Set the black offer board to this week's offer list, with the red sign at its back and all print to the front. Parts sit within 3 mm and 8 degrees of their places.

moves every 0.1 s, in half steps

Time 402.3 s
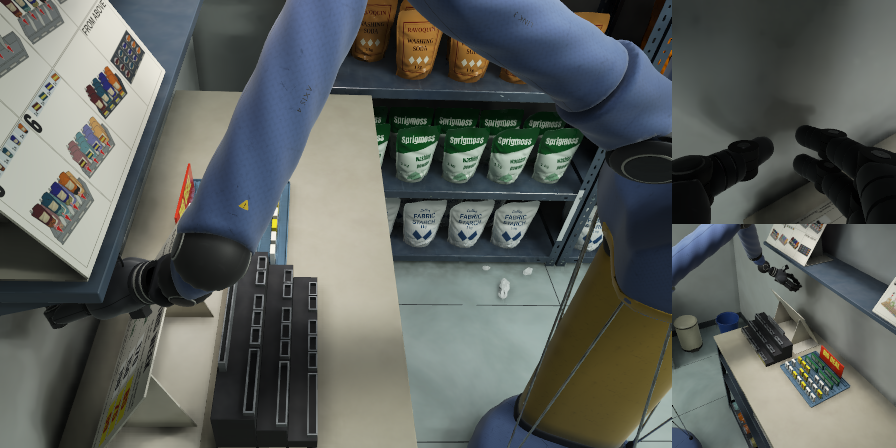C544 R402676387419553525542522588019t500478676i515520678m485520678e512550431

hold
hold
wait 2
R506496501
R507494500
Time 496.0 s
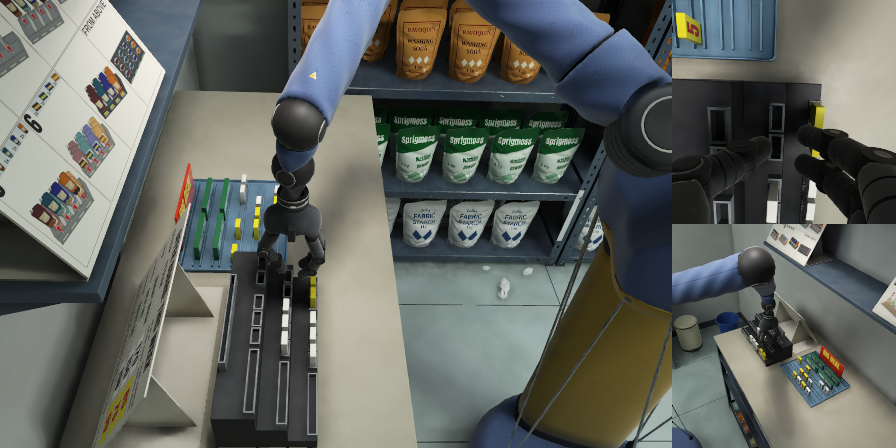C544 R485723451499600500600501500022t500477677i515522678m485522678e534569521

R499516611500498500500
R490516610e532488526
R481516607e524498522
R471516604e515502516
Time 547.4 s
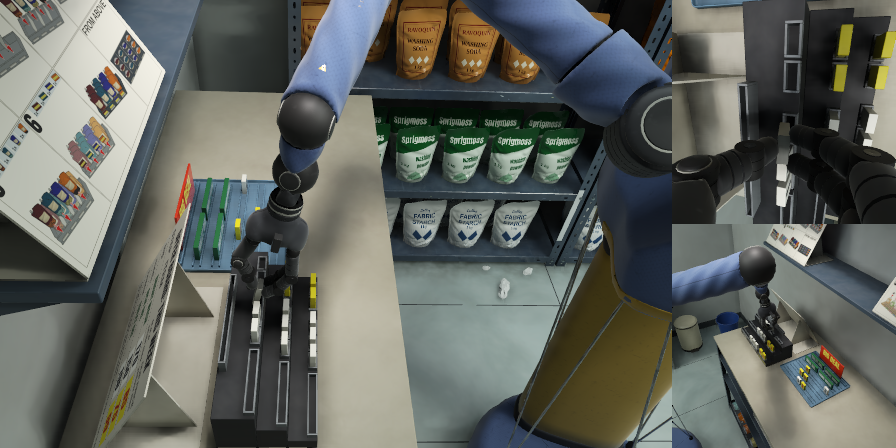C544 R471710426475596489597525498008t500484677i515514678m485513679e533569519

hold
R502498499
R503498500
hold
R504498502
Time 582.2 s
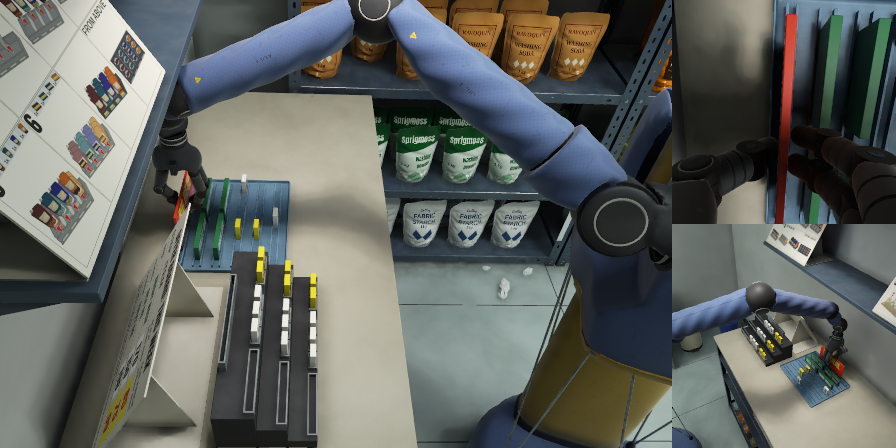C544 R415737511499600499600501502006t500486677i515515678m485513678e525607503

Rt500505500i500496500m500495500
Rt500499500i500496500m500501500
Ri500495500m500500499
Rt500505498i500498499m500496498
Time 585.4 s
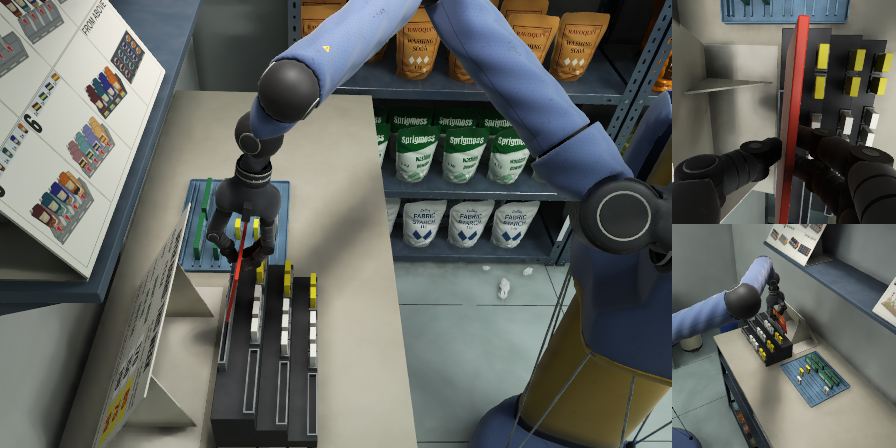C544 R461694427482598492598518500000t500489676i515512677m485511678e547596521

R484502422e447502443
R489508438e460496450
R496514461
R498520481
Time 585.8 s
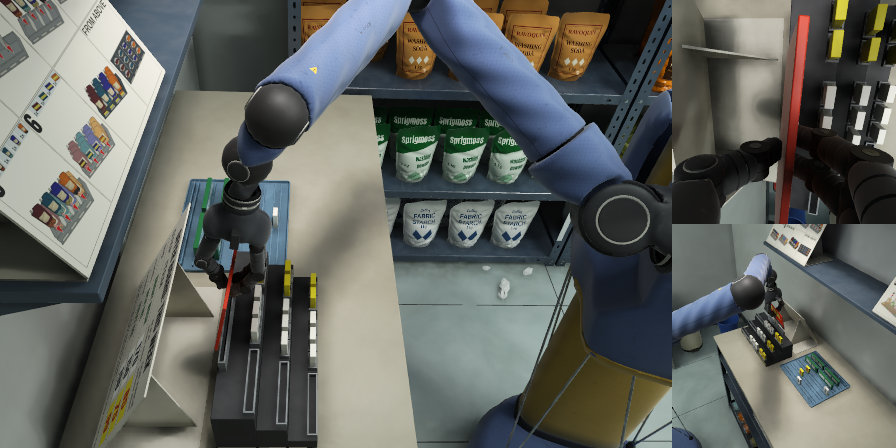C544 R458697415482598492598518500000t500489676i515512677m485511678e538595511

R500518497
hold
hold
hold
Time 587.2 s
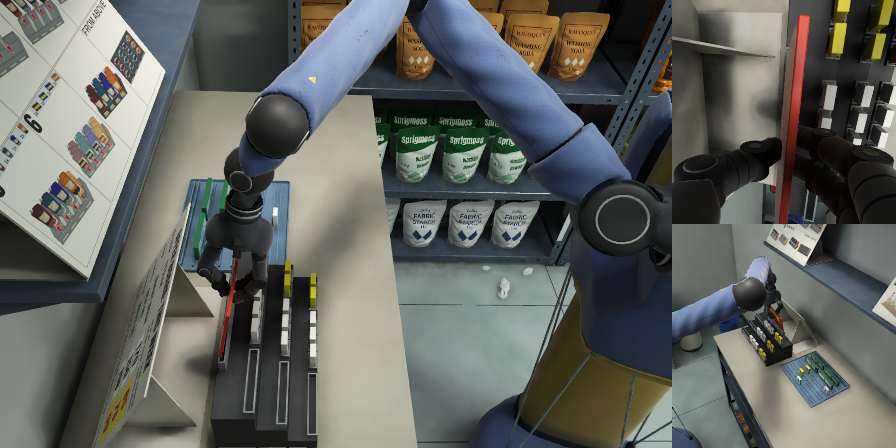C544 R459701415483598491598518502000t500489676i515512677m485511678e537597510

hold
R506500501500502500500
R501500502501502494500
R497502502500500490500
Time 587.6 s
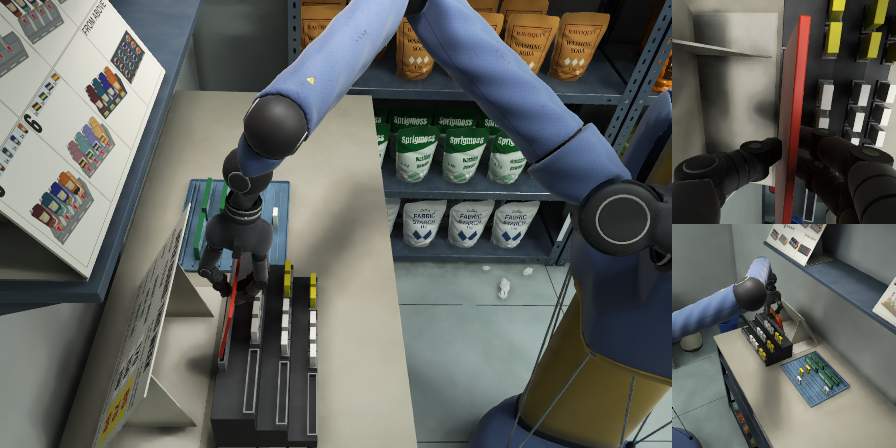C544 R459701415485599492599515501000t500489676i515512677m485511678e536597510

R492504503500498487500
R492504506501496484500
R492504506501498484500m500482491e480498470
R494504505503498488500e485488464
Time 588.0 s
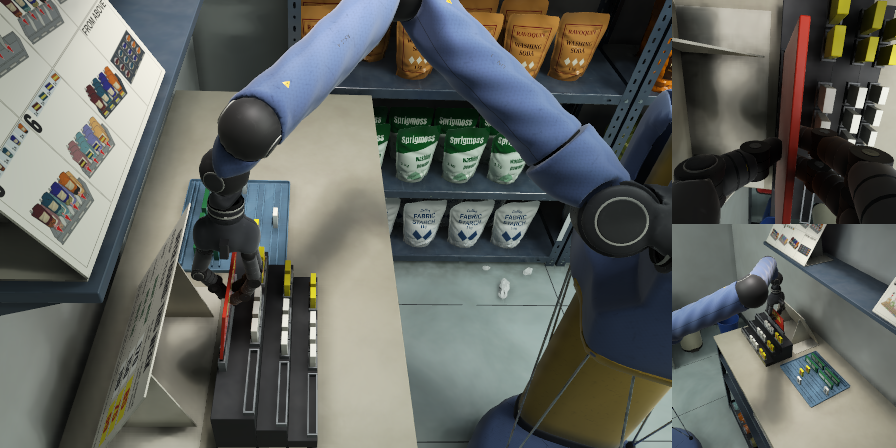C544 R457703416496600492600504503000t500489676i515512677m485511678e533597506

R496510501506498491500e482482453
R498518497508498491500e477484447
R496524495510500493500e471494449
R498526494508500494500e471508459
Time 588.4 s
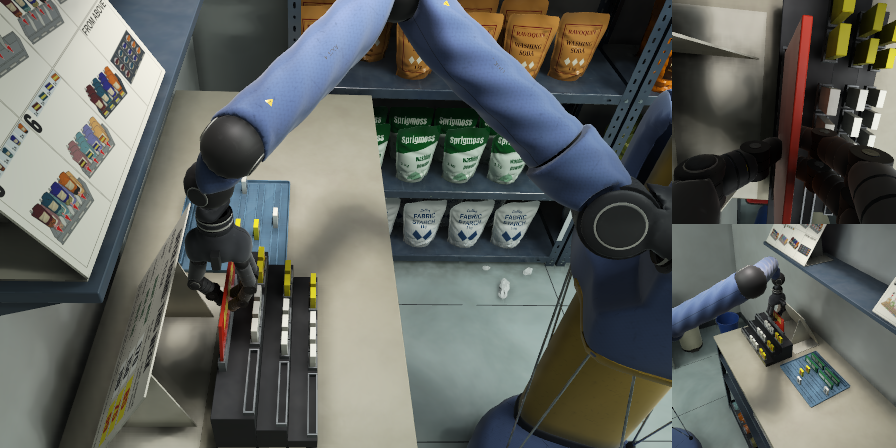C544 R456708415502600497600498504000t500489676i515512677m485511678e530593496

R500516497e479510476
R503504500
hold
hold
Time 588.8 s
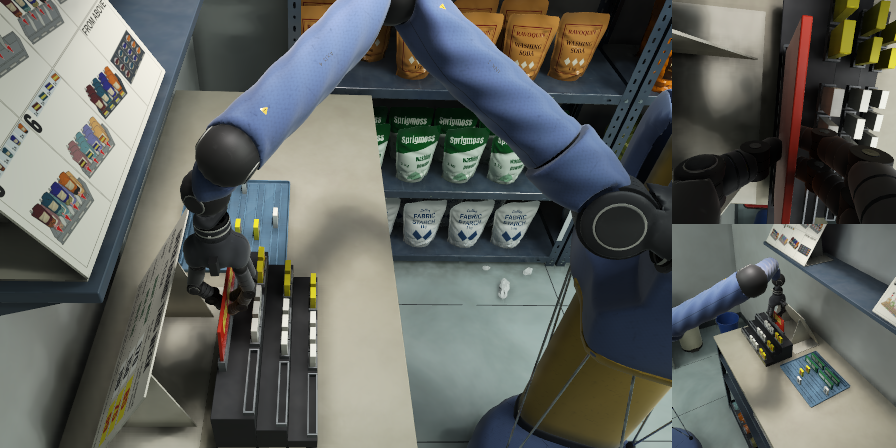C544 R456709414503600498600497504000t500489676i515512677m485511678e528594494

Rt500513495i500490496m500486494
Rt500504498i500497499m500495498
Rt500499500i500501500m500501500
Rt500498500i500502500m500502500
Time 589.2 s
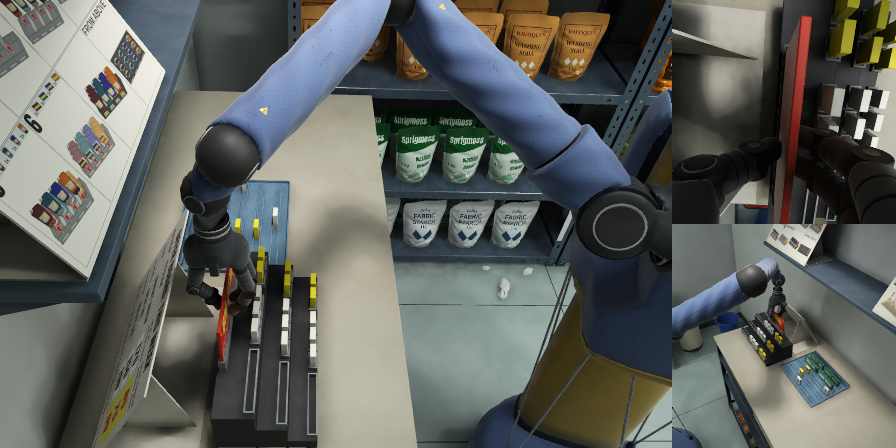C544 R456709414503600498600497504004t500487677i515513678m485512678e528594494

Rt500497500i500503500m500503500
Rt500496500i500504500m500504500
Rt500491500i500508500m500508500
Ri500506500
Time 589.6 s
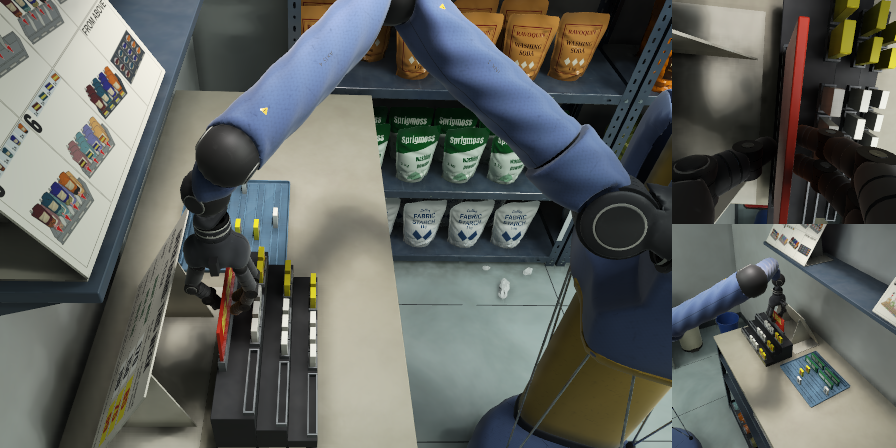C544 R456709414503600498600497504016t500480677i515519678m485518678e528594494

hold
hold
hold
hold
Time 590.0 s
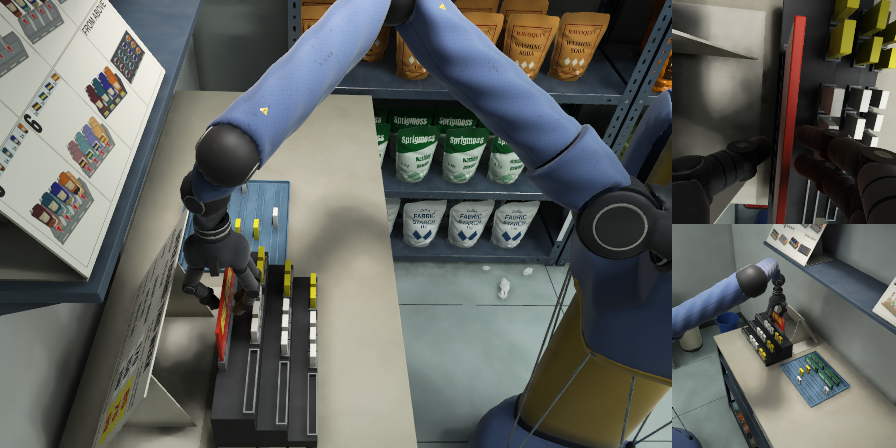C544 R456709414503600498600497504022t500477677i515521678m485521678e528594494

R503494500
R503476500
R504454502
R504436502e518466484
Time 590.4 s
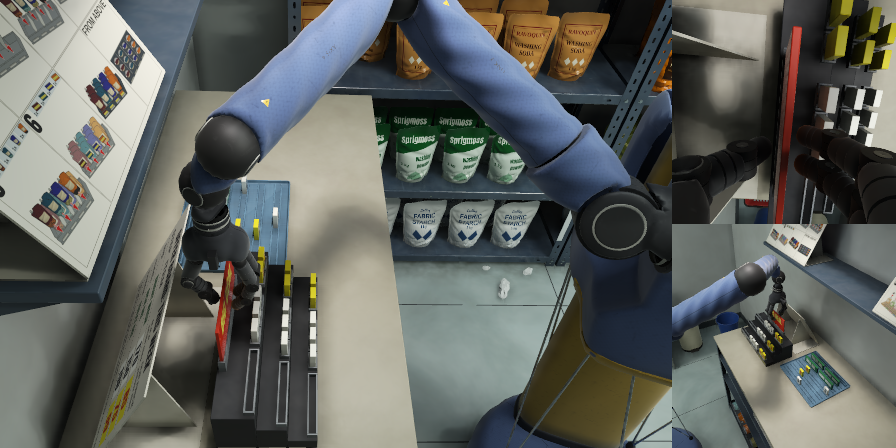C544 R456704414503600498600497504022t500477677i515521678m485521678e529592494

R504428505e523454478
R505434516
R506448535
R511464564500500500500
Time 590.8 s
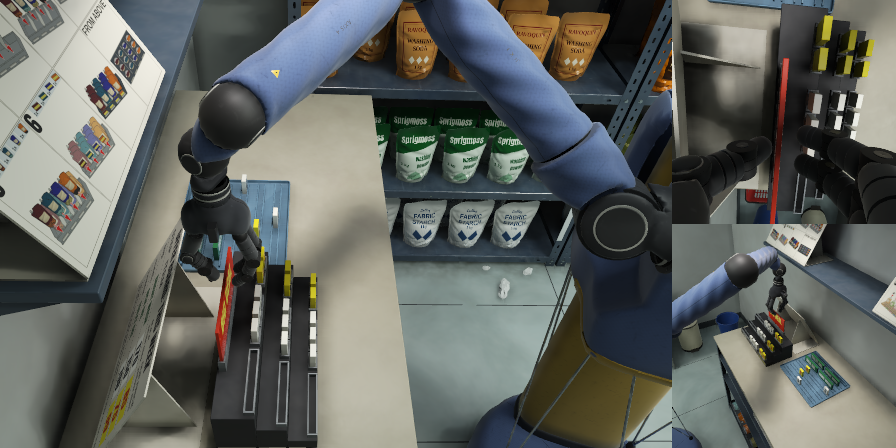C544 R457692419503600498600497504022t500477677i515521678m485521678e536583493

R515470589
R517482602
R517494605501502502500
R508516604
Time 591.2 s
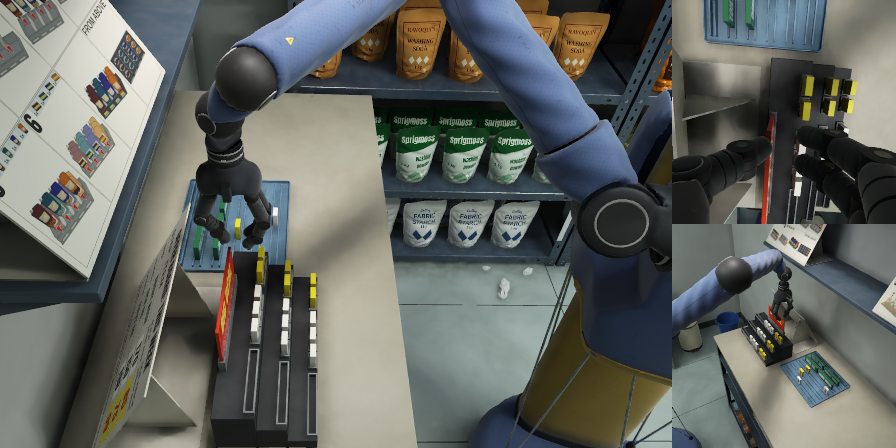C544 R460690440502600498600498504022t500477677i515521678m485521678e547580505

R502536599
R494552595503500500500
R489562586
R487570580504502502500
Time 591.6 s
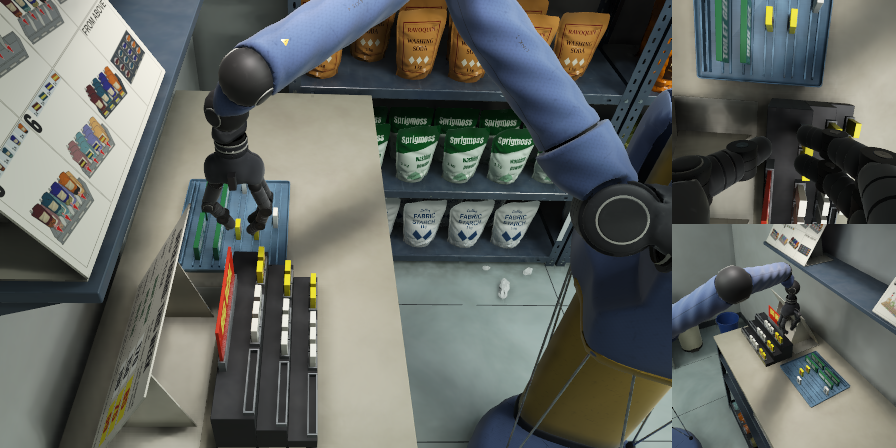C544 R458702460502600499600498503022t500477677i515521678m485521678e551584513

R484574575
R479572571
R473572570502502503500
R463570568
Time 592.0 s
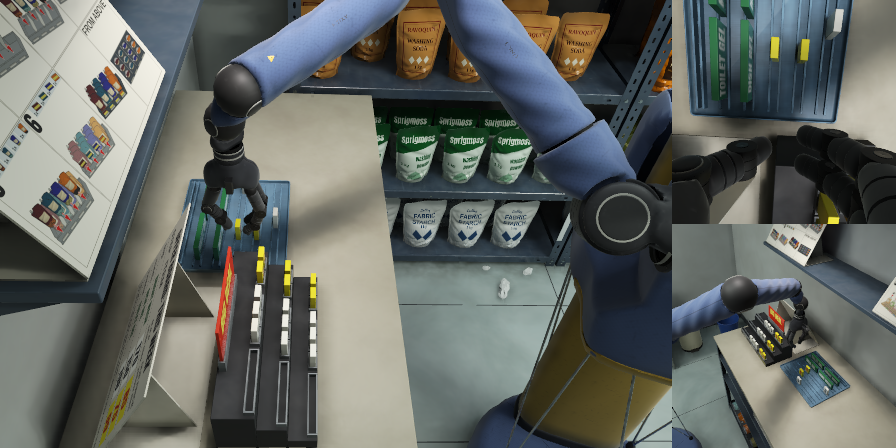C544 R453718475501600500600499502022t500477677i515521678m485521678e549590518

R451564567
R436554561
R425542554502502503500
R422530546e441534459
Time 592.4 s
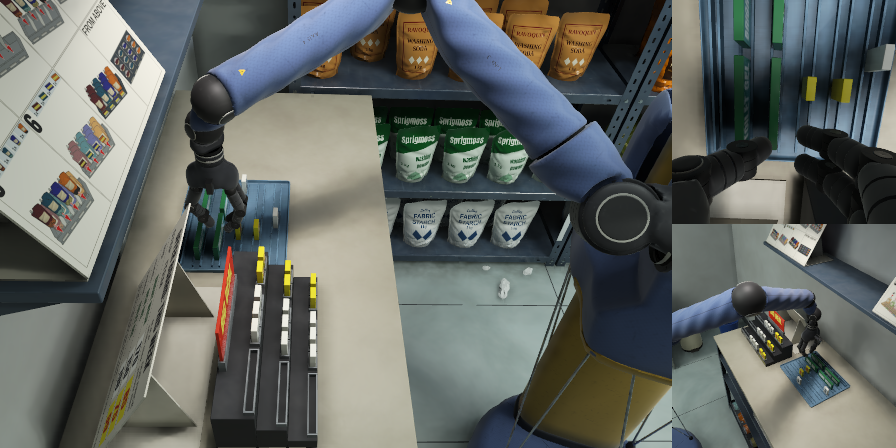C544 R439729488501600500600499501022t500477677i515521678m485521678e540598516

R426518538
R439514526
R454514519
R474520512
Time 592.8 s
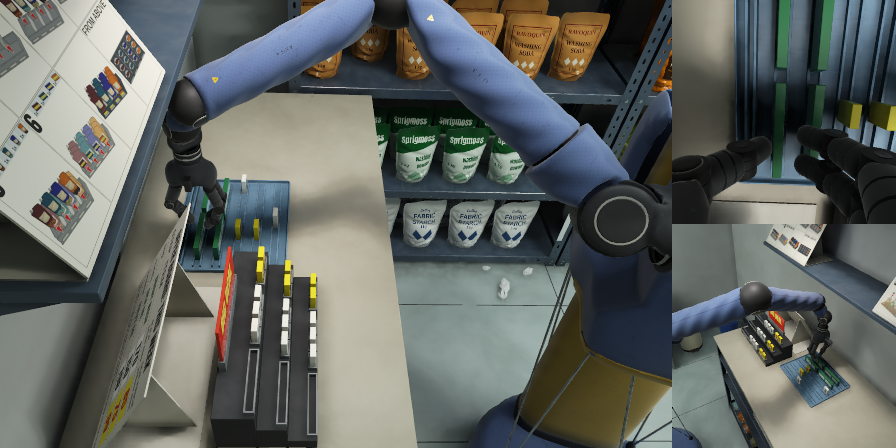C544 R427733494501600501600499501022t500477677i515521678m485521678e532603509

R491520504
R500512500
hold
hold
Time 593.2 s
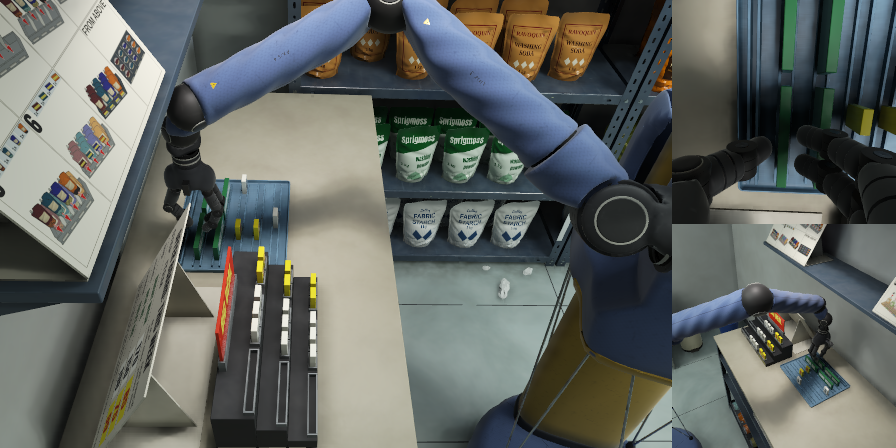C544 R426736494500600501600500501022t500477677i515521678m485521678e530605509

R502496499
hold
R500498497
hold
hold
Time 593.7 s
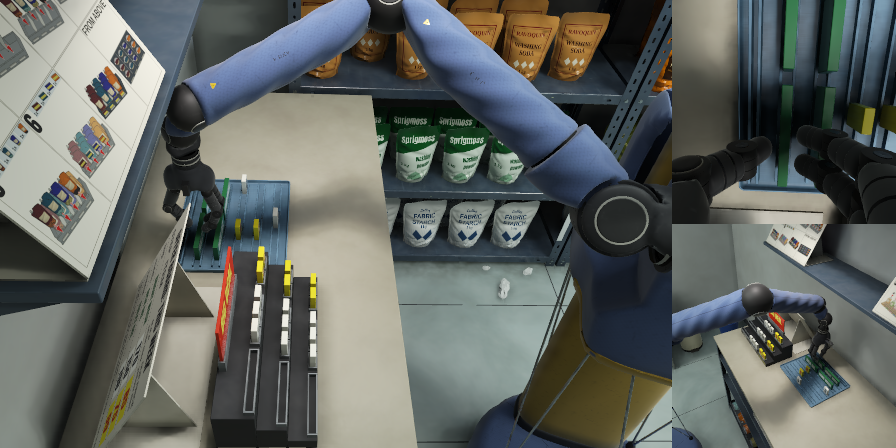C544 R426736494500600501600500501022t500477677i515521678m485521678e530605509

hold
R503514500
R501530502498500501500
R500532500
R503520500
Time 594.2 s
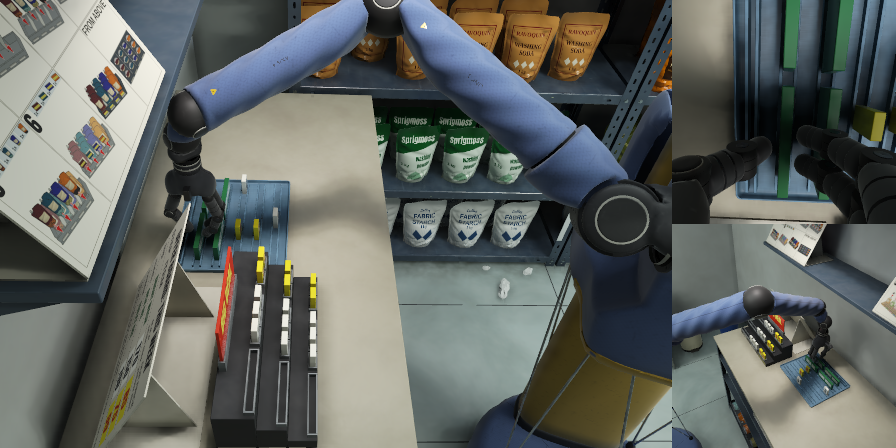C544 R426741494500600500600500501022t500477677i515521678m485521678e529608510

R504508499
hold
hold
hold
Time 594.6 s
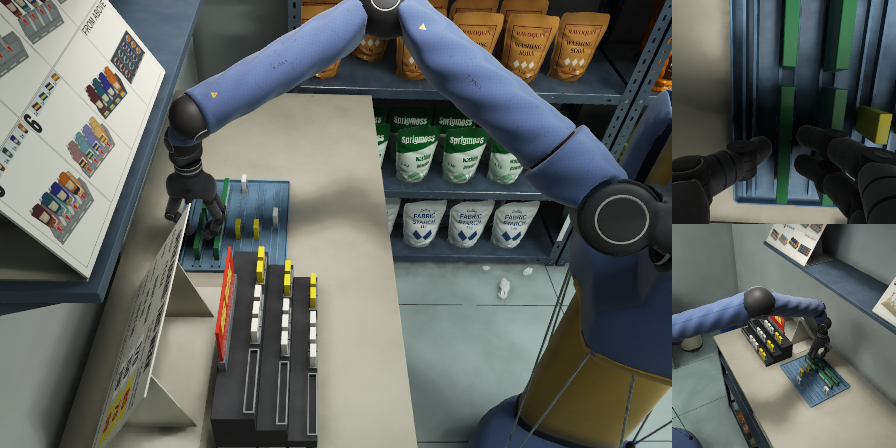C544 R426743494499600500600501501022t500477677i515521678m485521678e529608510

Rt500504500i500496500m500495500
Rt500505500
R502496499t500505500i500496500m500495500
Rt500505500i500495500m500494500
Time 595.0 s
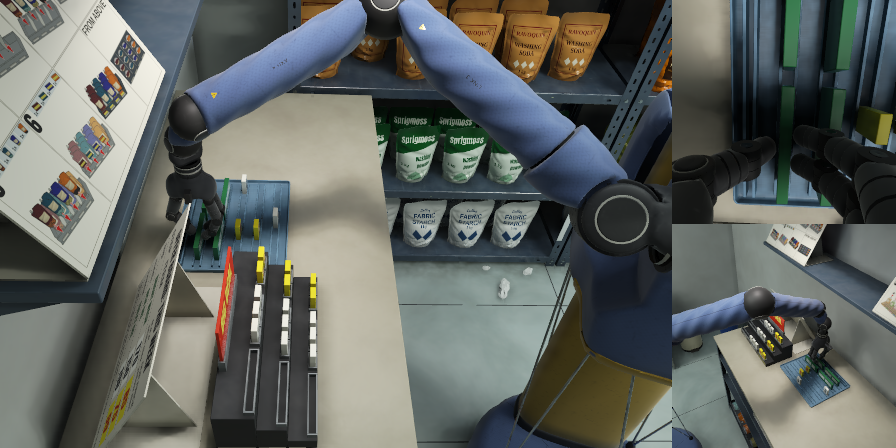C544 R426743494499600500600501501014t500481677i515518678m485517678e529608510

Rt500505500m500494500
Rt500502500i500495500m500499500
Ri500499500m500498499
Rt500505498i500497499m500495498
Rt500509496i500495498m500492497
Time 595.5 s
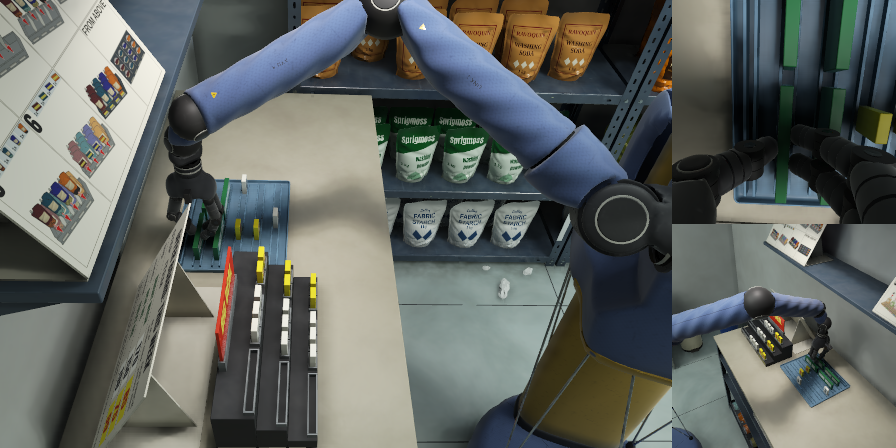C544 R426742494499600500600501501009t500483677i515515678m485515679e529608510

Rt500511495i500493497m500491496
R503494500
R503476500500500503500t500510496m500491497
R506454501498500507500
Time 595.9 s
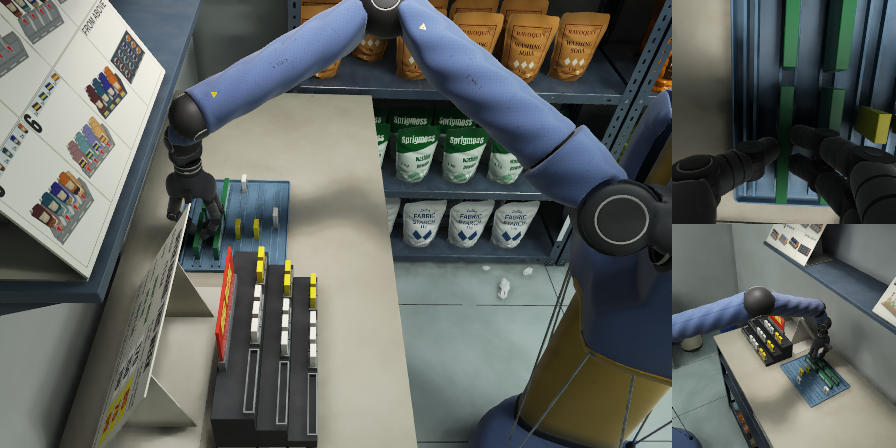C544 R426741494499600500600501501007t500485676i515514678m485514678e530607510

R514444502494500519500
R523444500489500528500
R530438497489502528500e584488585
R534432492491502524500
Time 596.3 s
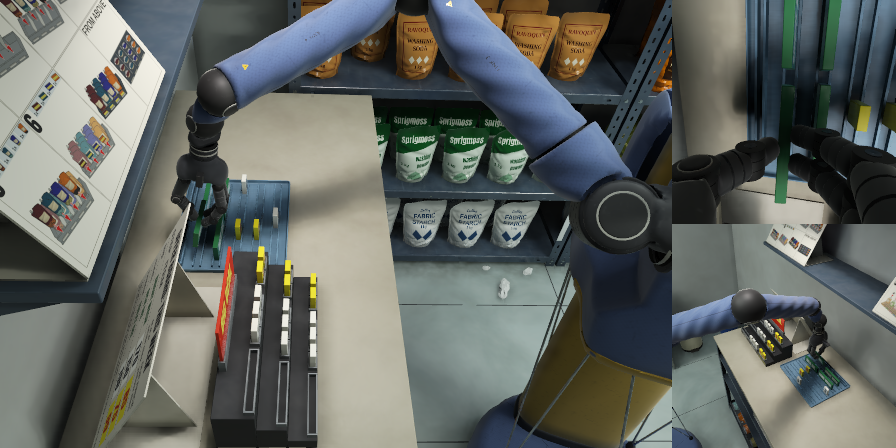C544 R429730494483598495598517500007t500485676i515514678m485514678e545601523

R539424476
R548418461
R559420448
R569428443
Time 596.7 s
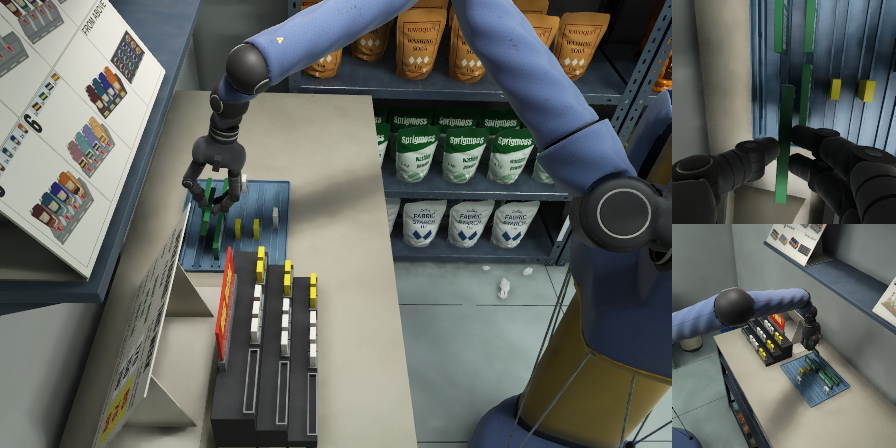C544 R438714487476597494597524499007t500485676i515514678m485514678e559592529

R577436439
R581446434
R584456432e528502521
R586464428e516546548
